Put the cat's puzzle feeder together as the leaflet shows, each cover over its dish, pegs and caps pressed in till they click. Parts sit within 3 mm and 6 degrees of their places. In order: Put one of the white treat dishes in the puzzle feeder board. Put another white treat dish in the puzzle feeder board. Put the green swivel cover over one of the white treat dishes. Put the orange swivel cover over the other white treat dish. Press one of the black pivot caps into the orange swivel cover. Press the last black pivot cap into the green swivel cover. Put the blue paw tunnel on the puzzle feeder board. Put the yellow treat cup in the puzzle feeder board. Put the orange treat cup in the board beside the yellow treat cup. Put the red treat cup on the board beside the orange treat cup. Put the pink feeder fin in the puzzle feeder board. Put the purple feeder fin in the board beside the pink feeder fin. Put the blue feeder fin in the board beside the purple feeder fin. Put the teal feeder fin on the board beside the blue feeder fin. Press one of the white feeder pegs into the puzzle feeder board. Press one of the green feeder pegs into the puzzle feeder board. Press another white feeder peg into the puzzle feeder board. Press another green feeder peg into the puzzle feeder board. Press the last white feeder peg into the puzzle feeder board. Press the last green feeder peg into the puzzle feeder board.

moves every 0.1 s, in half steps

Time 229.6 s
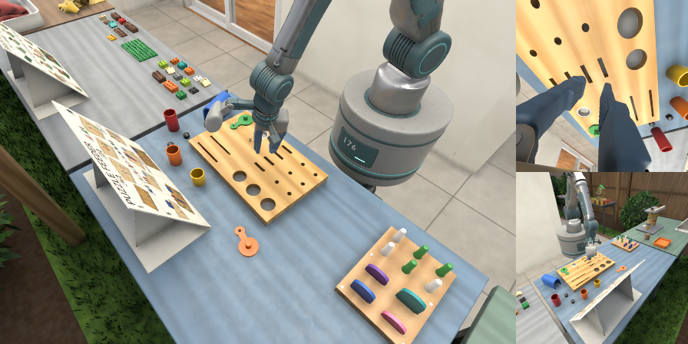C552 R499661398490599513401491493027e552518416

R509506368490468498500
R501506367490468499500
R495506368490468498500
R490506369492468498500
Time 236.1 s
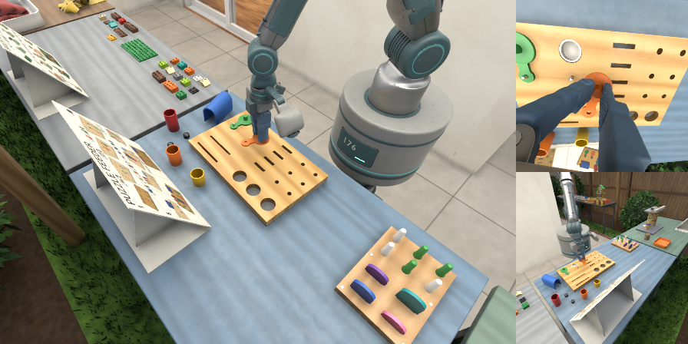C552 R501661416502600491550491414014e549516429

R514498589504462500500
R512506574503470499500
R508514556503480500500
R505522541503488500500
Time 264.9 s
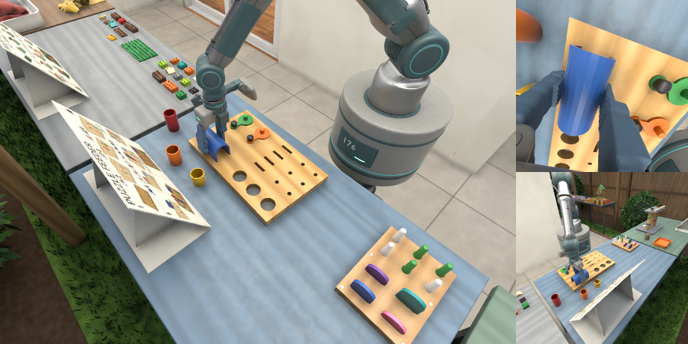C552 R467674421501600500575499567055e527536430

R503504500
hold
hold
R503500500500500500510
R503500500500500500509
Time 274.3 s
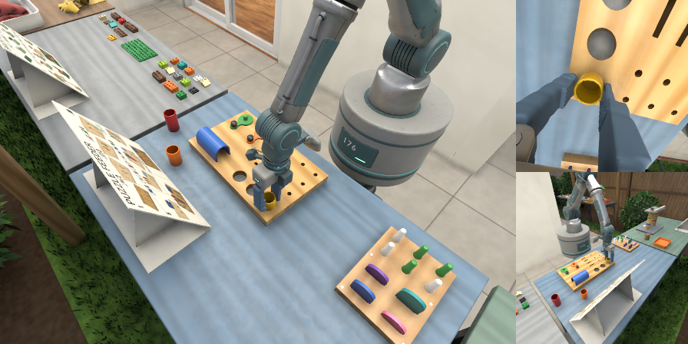C552 R509673366502600500576499565041e549528397

R503512500
hold
hold
R500500500500500500510
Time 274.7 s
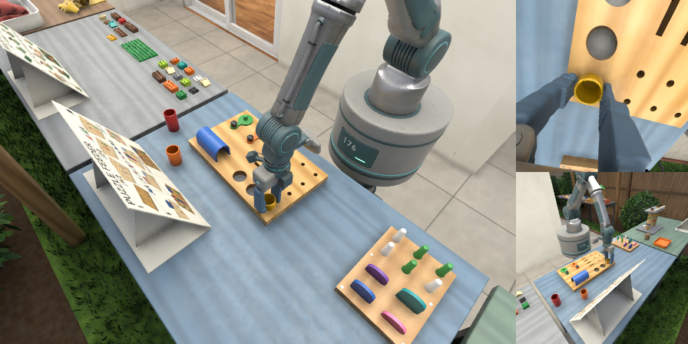C552 R509675366502600500576499565040e548529397

R500500500500500500508
hold
R502498501
hold
R503494503
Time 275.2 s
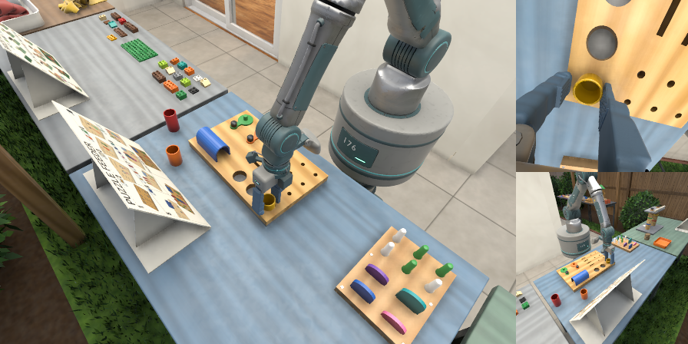C552 R509675366502600500576499565049e548529397

R503490503
R503470503
R499450504
R487442510
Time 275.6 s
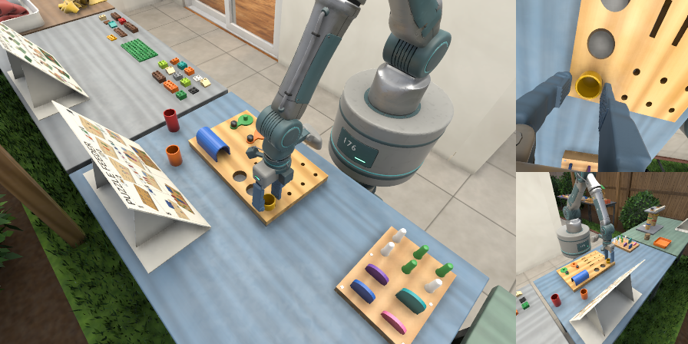C552 R509669366501600500576499565049e551526399

R469446521500500500503
R443456536
R421466549500500500505
R405478558
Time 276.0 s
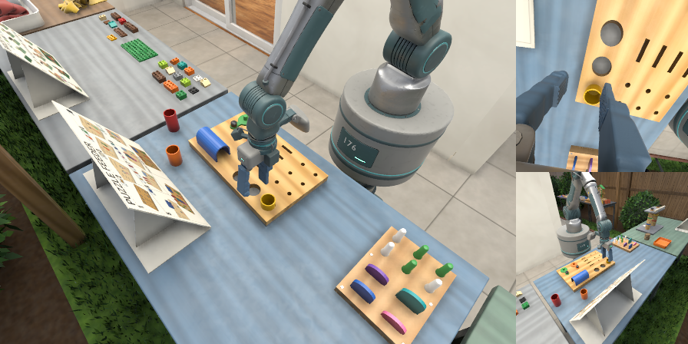C552 R498660373502600500576499565054e549523406

R398486563
R397490564
R397492564
R397494564
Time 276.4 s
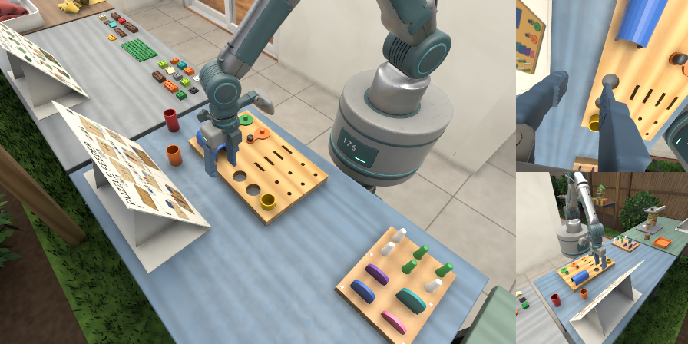C552 R476658387502600500576498565054e539528414

R397494562
R401494560
R406496557
R415498553
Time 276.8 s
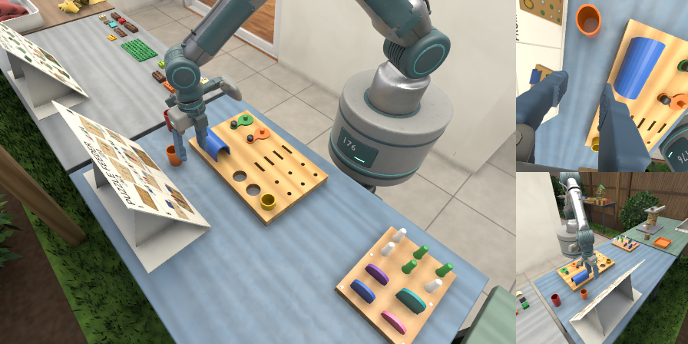C552 R454657400503600500576498565054e528537420

R424502548
R436508540
R446514532
R461520524
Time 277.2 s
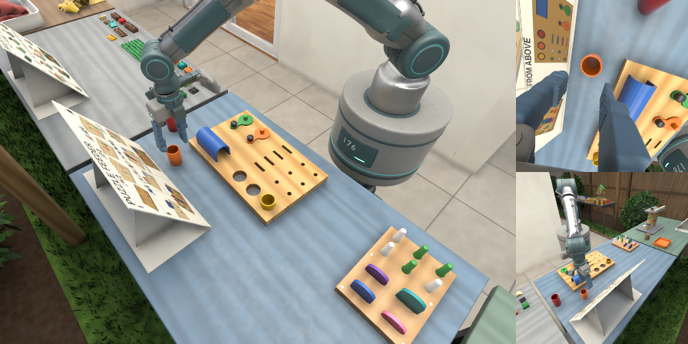C552 R439659409502600500576498565054e519547425

R476524516
R489522506
R499518502
R503510500
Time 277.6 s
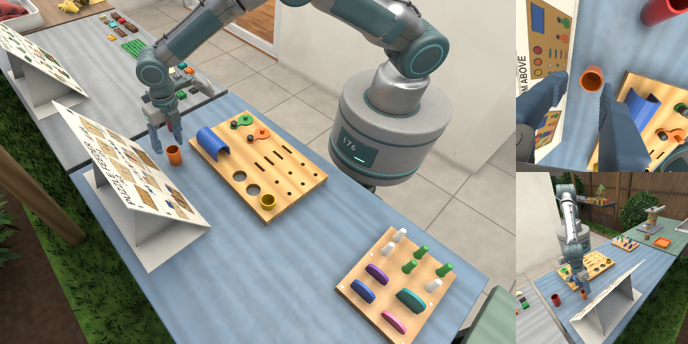C552 R435664411502600500576498565054e516553425

R503504500
hold
hold
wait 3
R504496498
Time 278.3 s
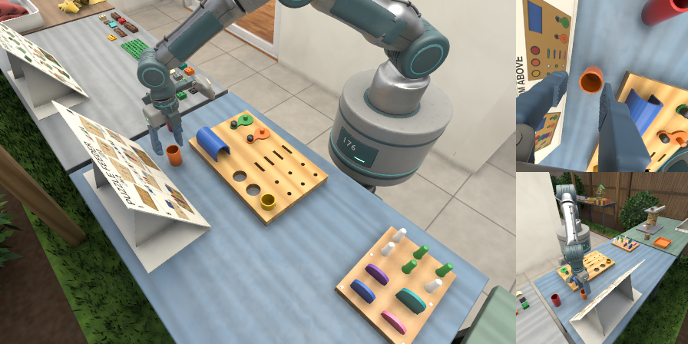C552 R435665411502600500576498565054e516553425

hold
hold
hold
R503506503
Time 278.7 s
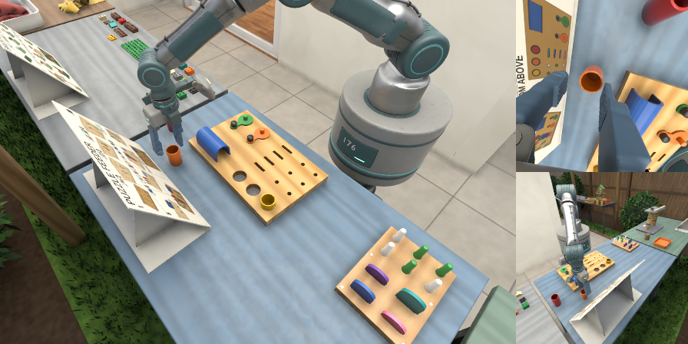C552 R436665411502600500576498565054e516553425

R505516507
R503526505
R503530503
R503528500
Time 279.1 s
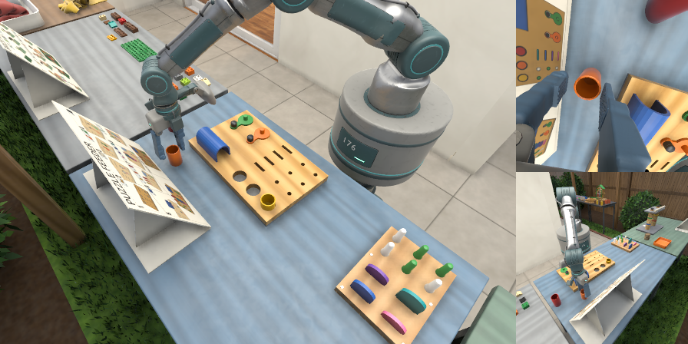C552 R436671412502600500576498565054e515556425

R501522498
R501514498
R501506498
R501500498
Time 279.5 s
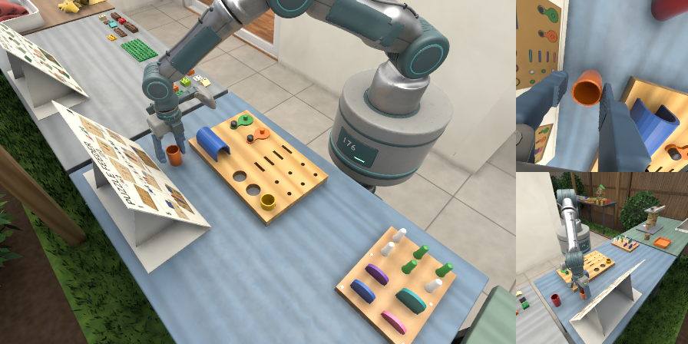C552 R435675412502600500576498565054e513558425

hold
R503496500500498500482
hold
hold
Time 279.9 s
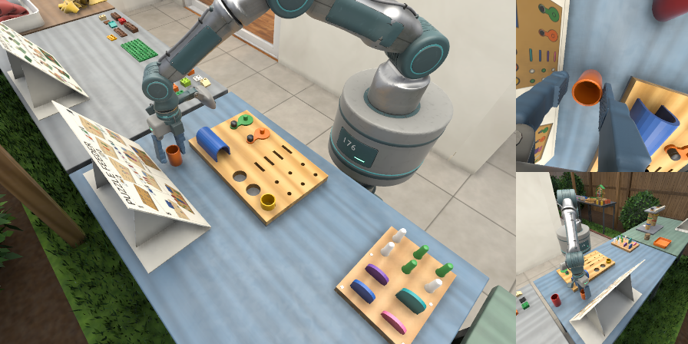C552 R435675412502600500575498566046e513558425

hold
hold
hold
R503496500500502500493
R503496500500500500504
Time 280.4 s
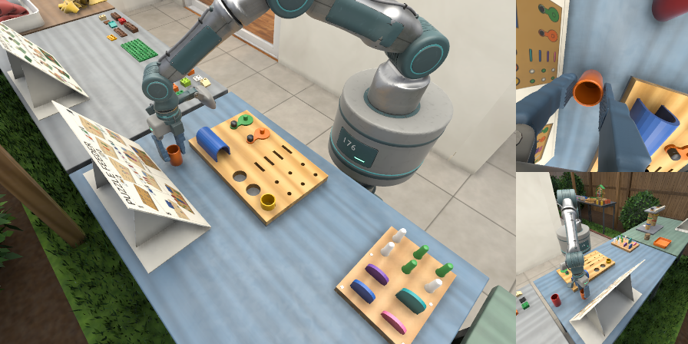C552 R435675412502600500576498566041e513558425

hold
hold
hold
hold
R505480497
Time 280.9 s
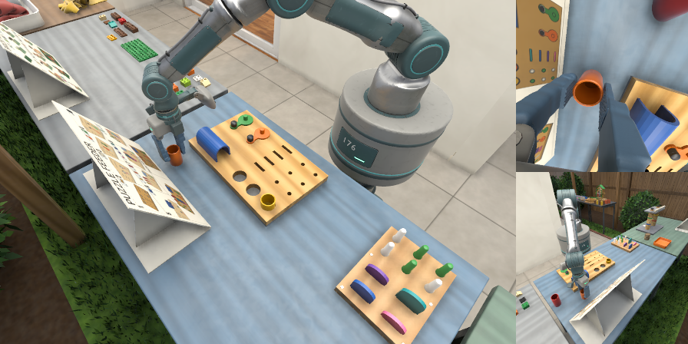C552 R436675412502600500575498566041e513558425

R514462493
R536448483
R563450470
R589456456500502500500
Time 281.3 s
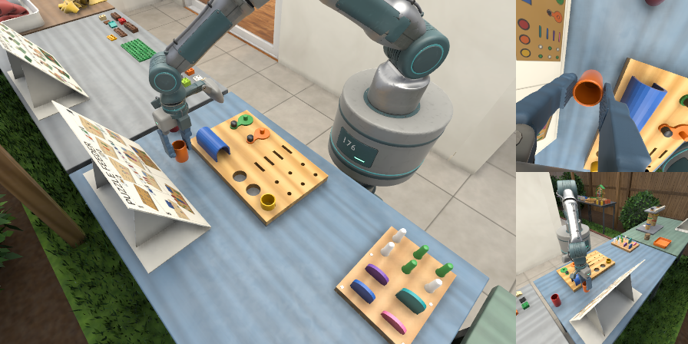C552 R445665407501600500575499566041e519548424

R605464446
R613470442
R615476443
R615482443
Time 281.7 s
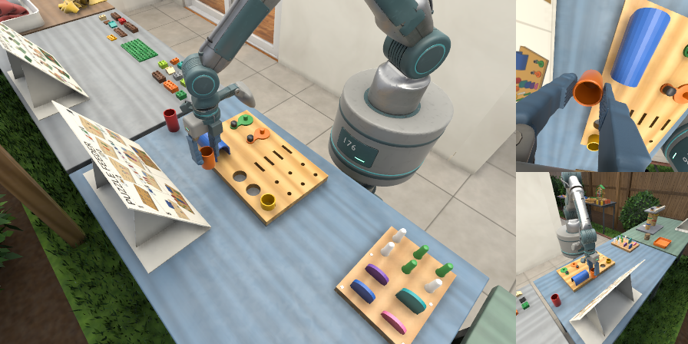C552 R468660394501600500576499565041e533532418

R612484446
R604486449500500497500
R593492453
R579498460
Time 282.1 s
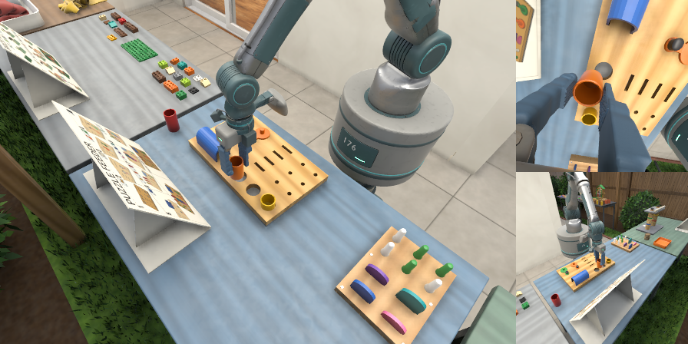C552 R489658384501600501576499565041e545524413

R568506466
R552514473
R537522481
R519524493
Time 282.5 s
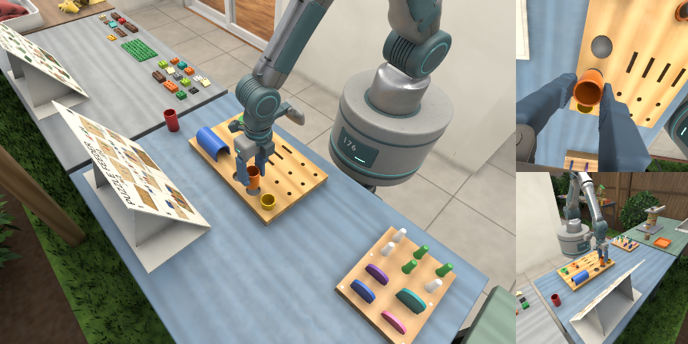C552 R498662379502600500576498565041e549522409

R508520499
R502512501
R502504501
hold
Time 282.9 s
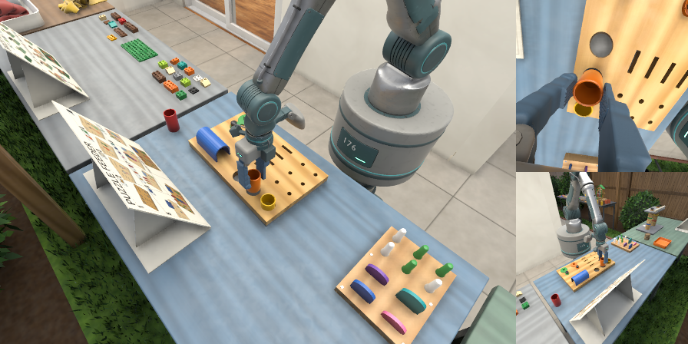C552 R499664379502600500576498565041e547524408

R503498500
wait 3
R502498501
hold
R500500503
hold
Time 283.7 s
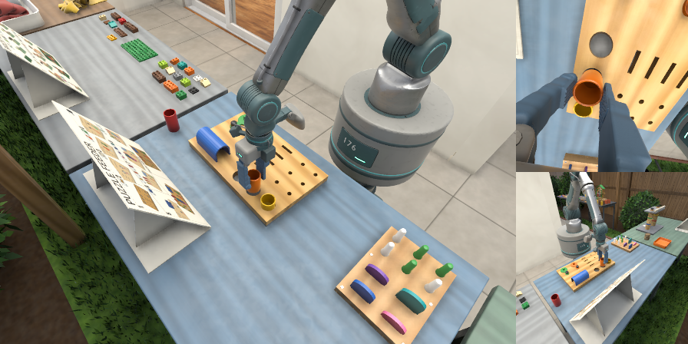C552 R499665379502600500576498565041e547524408

hold
hold
R501502498
R501506498
R501506498
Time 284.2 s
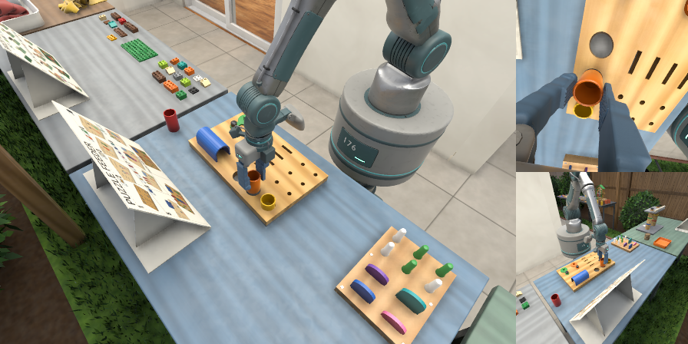C552 R498665379502600500576498565041e546525407

R503504500
R503504500
R502506501
R502508501
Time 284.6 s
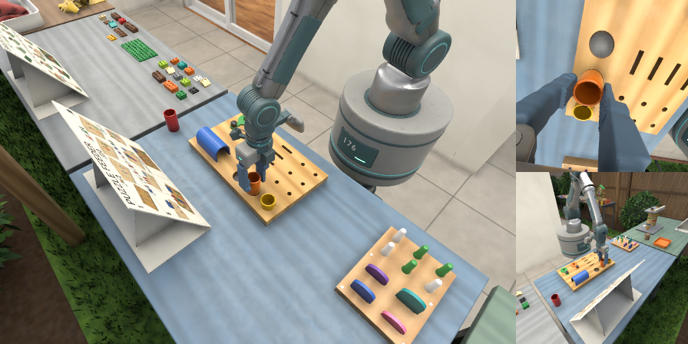C552 R498667378502600500576499565041e546526407

R502510501
R503512500
R503512500
R502512501
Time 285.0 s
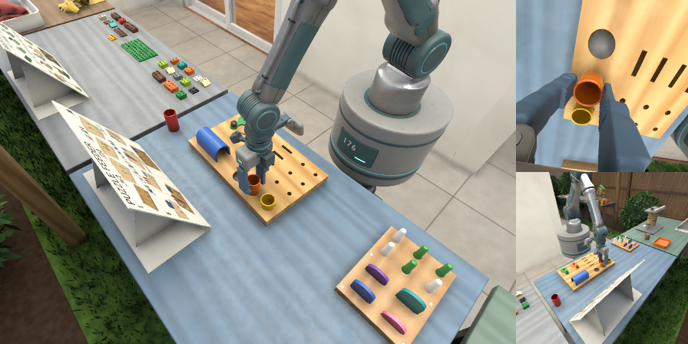C552 R499670378502600500576498565041e544527406

R502510501
hold
hold
R502500501500500500510
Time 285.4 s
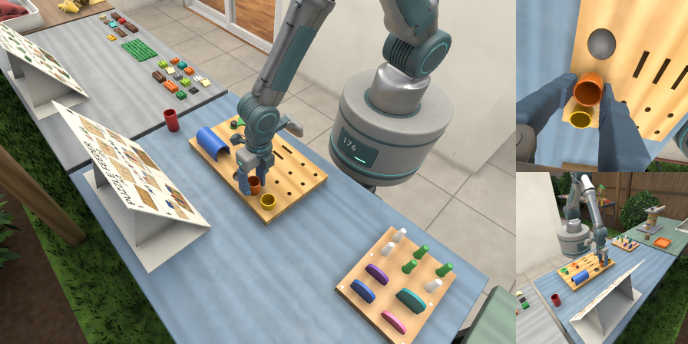C552 R498672378502600500576499565041e543528405

R502500501500500500508
hold
hold
R503496500
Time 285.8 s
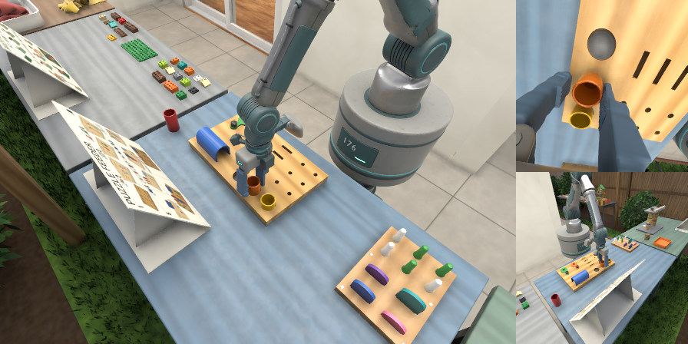C552 R498672379502600500576499565049e543528405

hold
R504492501
R503484503
R503472503
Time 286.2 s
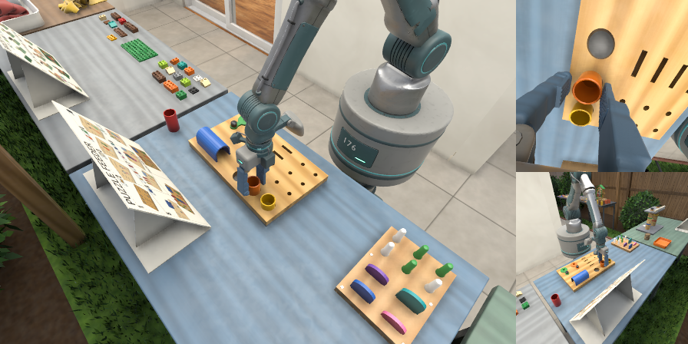C552 R499670379502600500576498565049e544527406

R502462501
R499458502
R491454511
R476452525500500500503
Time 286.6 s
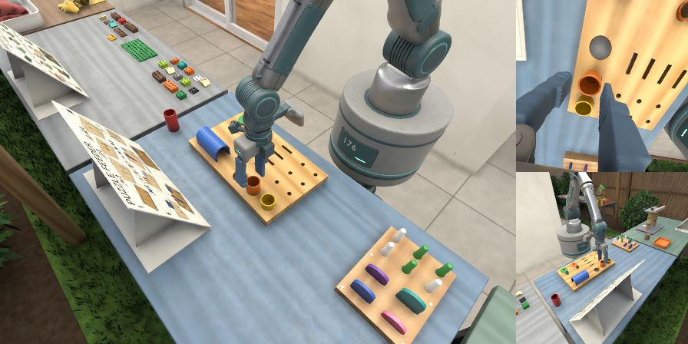C552 R497661380502600500576499565049e548523409

R455458546
R434466565500500500503
R420476579
R413484586
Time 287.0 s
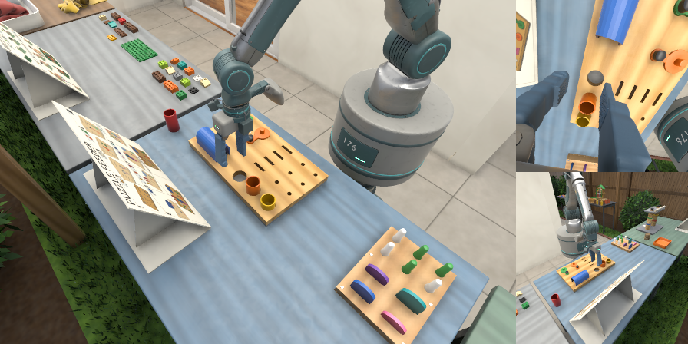C552 R482655395502600500576499565053e545522417

R413490589
R410492589
R412494588
R412494588
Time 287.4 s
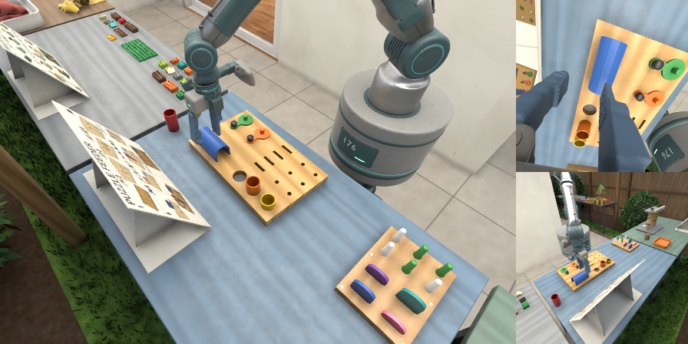C552 R463654414503600500576498565053e535528427

R413494589
R413494589
R414496585
R417496582
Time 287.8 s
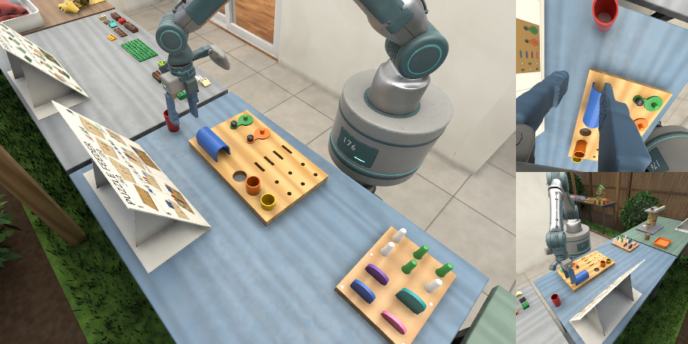C552 R444653432503600500576498565053e525537436

R425498575
R434502567
R443508557
R452514546
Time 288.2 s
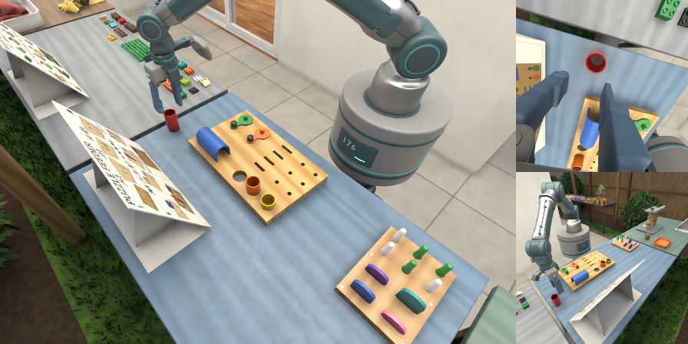C552 R430655446503600500576498565053e517549443

R466520534
R476524525
R490522512
R499518504
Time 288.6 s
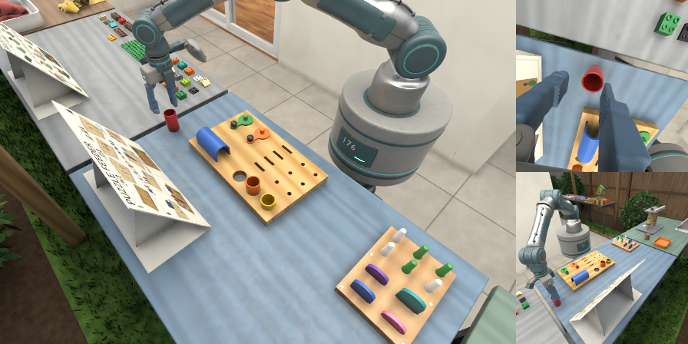C552 R426660451503600500576498565053e512558446

R503512500
hold
R503500500
hold
hold
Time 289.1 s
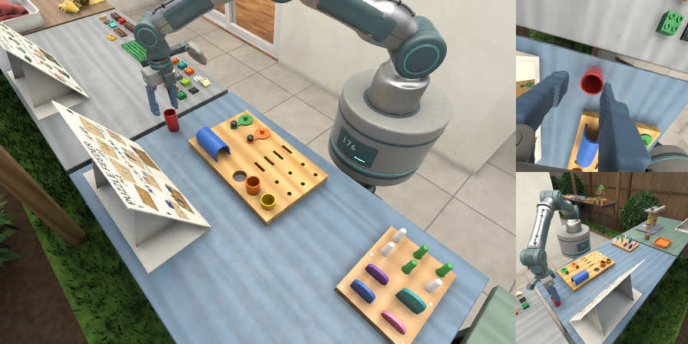C552 R426661451502600500576498565053e512559446

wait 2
R504496498
hold
R504494498
hold
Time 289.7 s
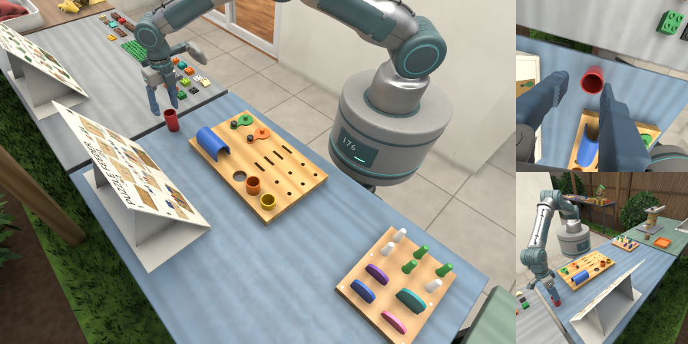C552 R426661451502600500576498565053e512558446

hold
hold
R506504502
R509512505
R509526505
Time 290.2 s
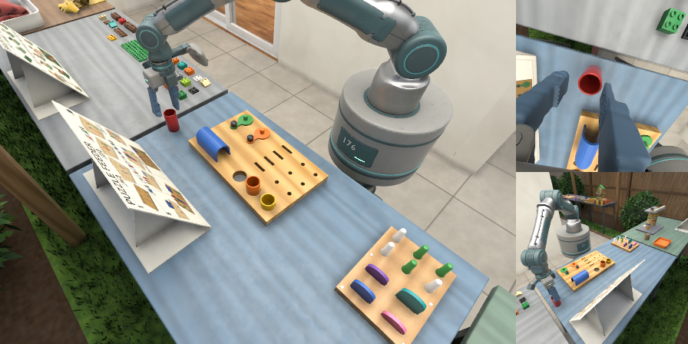C552 R427663451502600500576498565053e512558446

R505534504
R503534500
R501524498
R501512498
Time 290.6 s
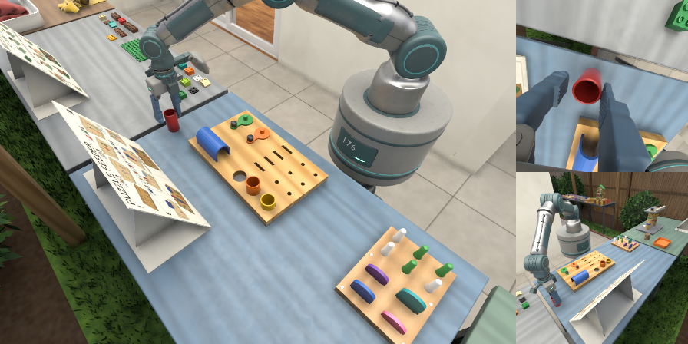C552 R427670451502600500576498565053e510562446

R501506498
hold
hold
R503496500502498501483
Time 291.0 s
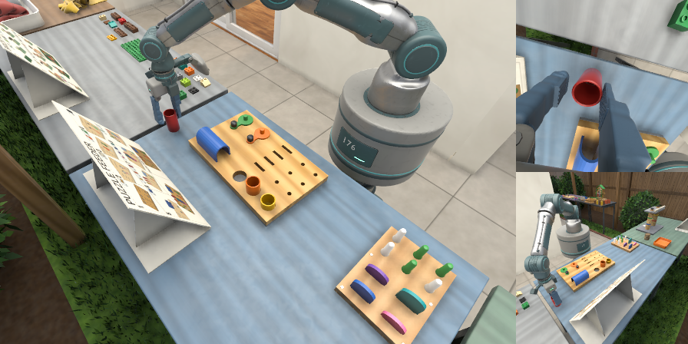C552 R426671451502600500576498565053e510563446

hold
R503498500500500500500
R503498500
hold
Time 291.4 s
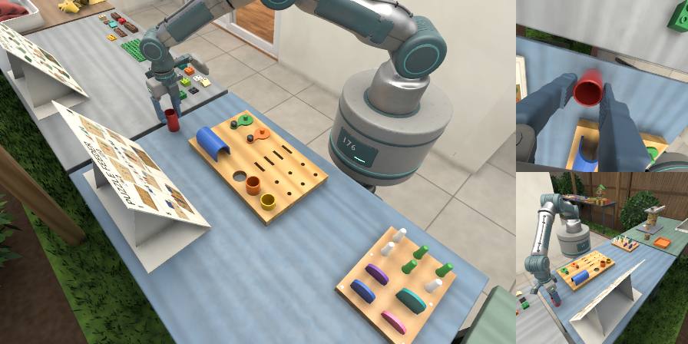C552 R426671451502600501576498565041e510563446

hold
R503498500499500502494
hold
R503498500500500500500
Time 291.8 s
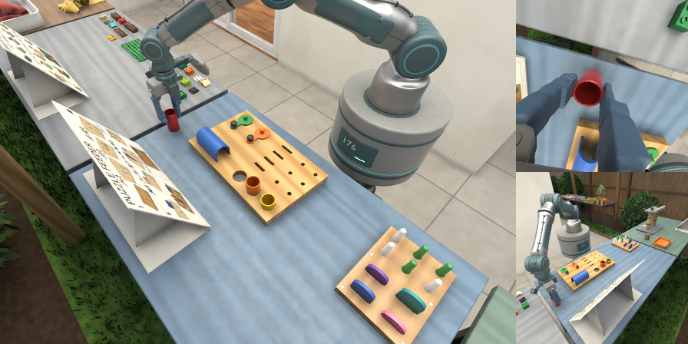C552 R426671451501600500576499565040e510562446

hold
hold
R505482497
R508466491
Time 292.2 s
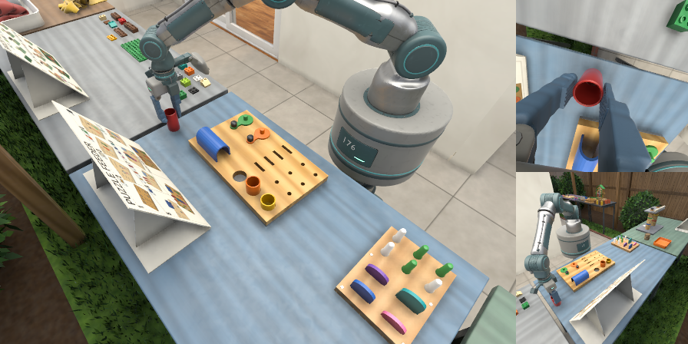C552 R427669451502600500576498565040e510562446

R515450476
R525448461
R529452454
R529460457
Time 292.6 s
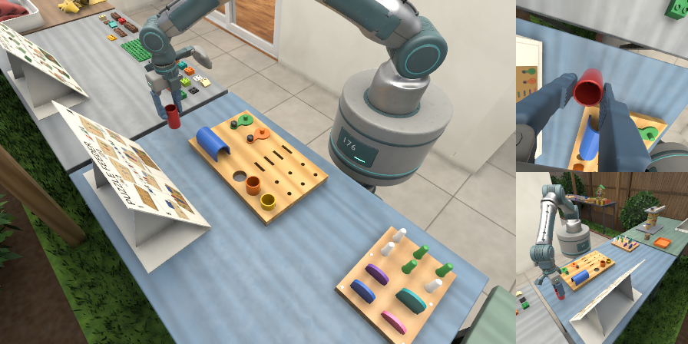C552 R431660443501600501576499565040e515552442

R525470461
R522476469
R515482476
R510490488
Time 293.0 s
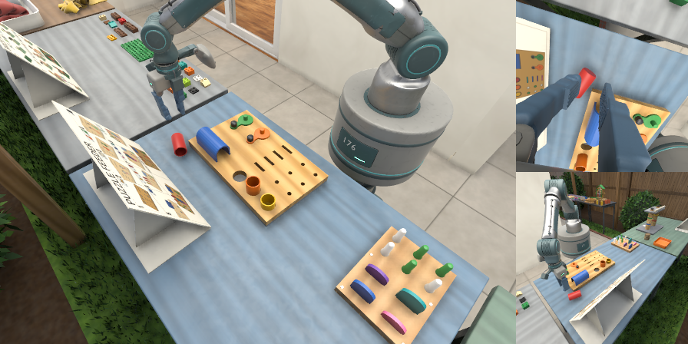C552 R435656437501600501576498565035e518547439

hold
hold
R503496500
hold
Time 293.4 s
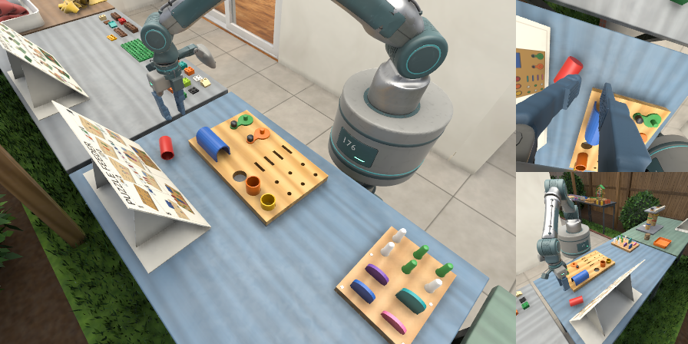C552 R435656437502600500576498565035e518546439

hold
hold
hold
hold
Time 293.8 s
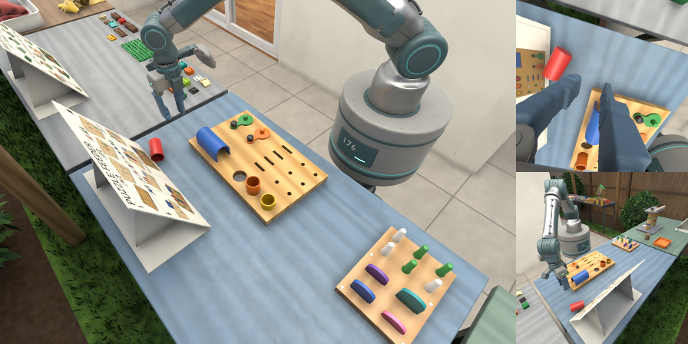C552 R435656437502600500576498565035e518546439

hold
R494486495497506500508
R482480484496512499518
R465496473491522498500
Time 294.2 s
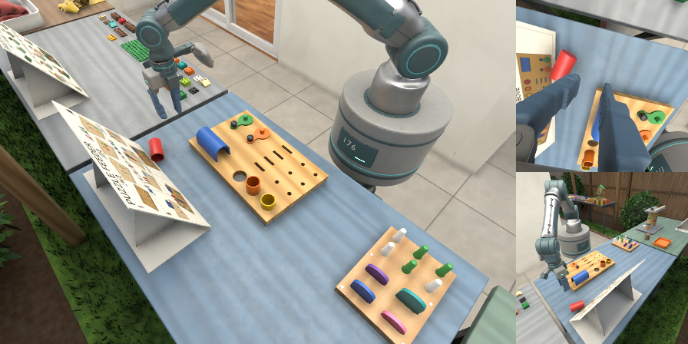C552 R433653435502600499578499562036e518548438

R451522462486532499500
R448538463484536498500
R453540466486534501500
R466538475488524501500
